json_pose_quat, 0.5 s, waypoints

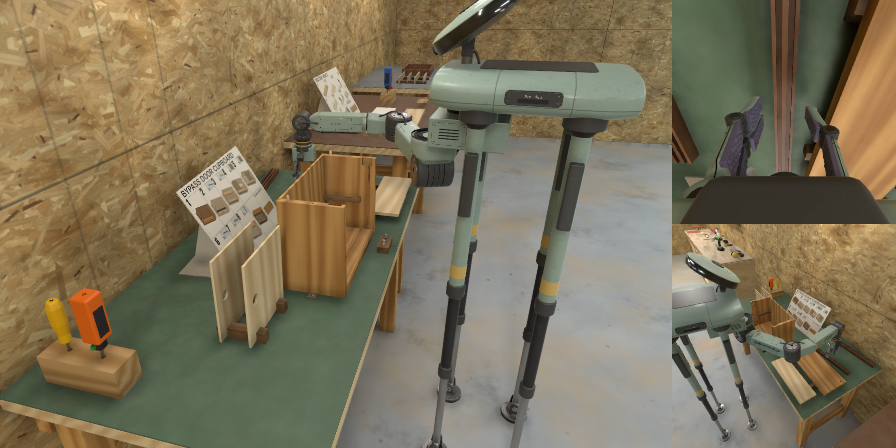R 768 -244 60, 0 0 -100, -97 -25 0, 55. Base. Camera -9 1308 731, 35 -83 -45, -93 -38 -2
{"arm": {"position": [0.768, -0.244, 0.060], "rotation": [0.002, 0.791, -0.612, 0.000], "gripper": 0.055}, "base": [0.000, 0.000, 0.000]}

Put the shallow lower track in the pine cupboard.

{"arm": {"position": [0.768, -0.245, 0.026], "rotation": [-0.002, 0.789, -0.615, 0.000]}}
